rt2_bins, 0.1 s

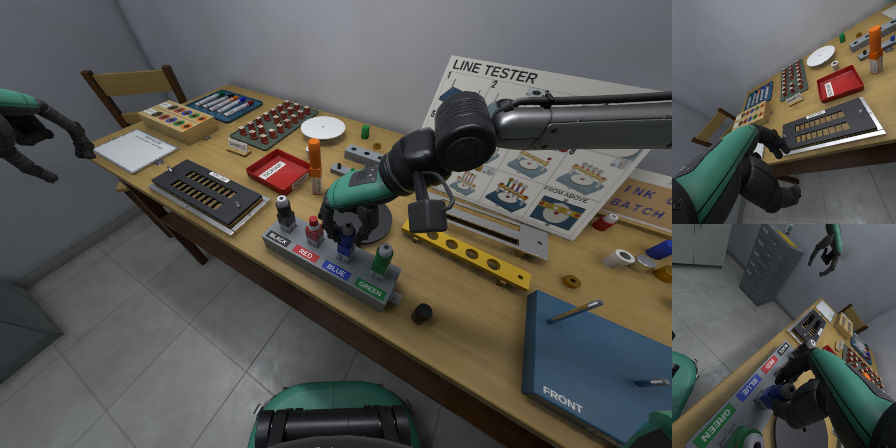R 393 -31 118, -1 -1 -100, 34 94 -1, 19, tips 15 30 124, 24 63 125, 7 65 125, -9 40 59, -21 40 54. L 485 425 205, 0 0 -100, -98 19 0, 47, tips 15 -16 124, 24 -77 125, 7 -78 126, -10 -40 66, -21 -39 60. Base. Camera 167 -2 428, 63 -2 -78, -3 -100 1

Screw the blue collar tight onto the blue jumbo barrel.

0 128 128 128 128 128 96 242 128 128 128 128 128 128 128 128 128 128 128 128 128 128 128 128 128 128 128 128 128 131 128 128 128 128 128 128 128 128 128 128 128 128 128 128 128 128 128 128
